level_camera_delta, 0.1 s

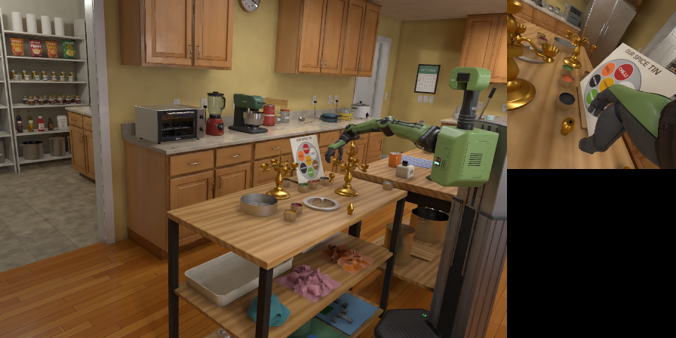R 524 518 2200, -5 99 -14, -95 -9 -31, 54, tips 15 13 125, 24 81 125, 7 82 125, -10 40 66. Base. Camera 640, 1 26 97, 100 -5 0

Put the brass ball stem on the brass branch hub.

R497532495509495493501t500500500i500500500m500500500r500500500
